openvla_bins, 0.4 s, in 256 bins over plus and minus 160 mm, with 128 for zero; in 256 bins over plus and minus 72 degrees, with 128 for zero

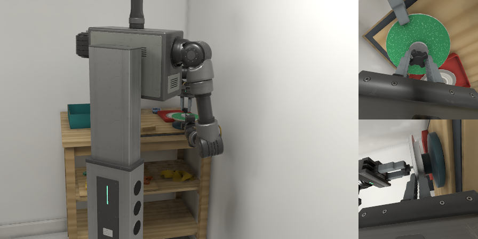R 45 7 2154, -11 -27 96, -4 96 27, 6. L 37 -59 2217, -3 96 27, -88 -16 45, 32. Base. Camera 651, 4 -96 -27

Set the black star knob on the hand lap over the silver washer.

128 128 128 128 128 128 0 128 134 130 128 128 128 0 128 128 128
